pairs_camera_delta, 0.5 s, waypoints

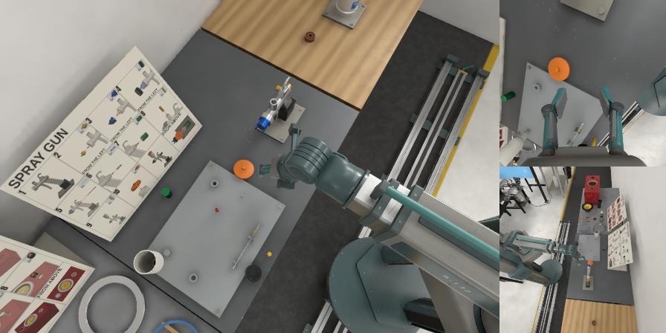R 62 20 808, -23 14 96, 97 17 20, 56. Base. Camera 856, 0 -32 -95

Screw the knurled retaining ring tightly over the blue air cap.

position x=+0 y=+0 z=+0 rotation rx=+0.0 ry=+0.1 rz=+0.1 | base forward=-4 left=-3 turn_left=+5.4
